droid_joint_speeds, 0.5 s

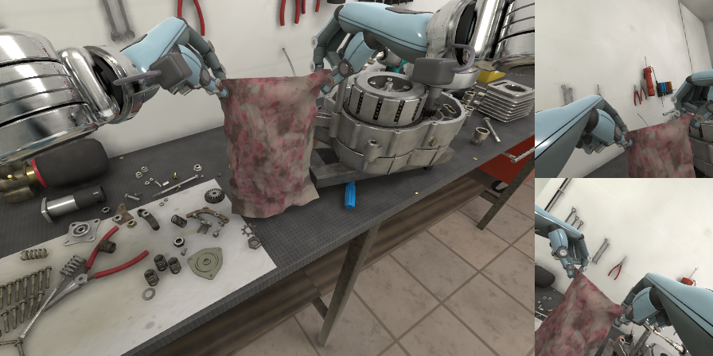R joints 57 122 -41 138 56 -25 74, 483 -237 1199, 35 16 -92, 91 17 37, 0, tips 18 76 127, 19 90 127, 7 65 81, -10 65 58, -22 63 51. L joints 76 50 -47 131 32 -67 94, 511 -85 1199, 18 -60 -78, -90 22 -38, 0, tips 16 -78 126, 19 -89 126, 7 -72 68, -10 -65 58, -22 -63 51. Torso joints 391. Head -19 41. Camera 126 -27 1356, 71 -24 -66, -32 -95 0

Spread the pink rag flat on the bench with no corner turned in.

[0.02, -0.03, -0.05, 0.03, -0.14, -0.04, 0.10, 1.00, 0.000, 0.000, 0.000, 0.000, 0.000, 0.000, 0.000, 0.000, 0.000, 0.000, 0.000, 0.000, 0.000, 0.000, 0.000, -0.03, -0.01, -0.01, 0.00, -0.05, 0.01, 0.01, 1.00, 0.000, 0.000, 0.000, 0.000, 0.000, 0.000, 0.000, 0.000, 0.000, 0.000, 0.000, 0.000, 0.000, 0.000, 0.000, 0.000, 0.00, 0.00]
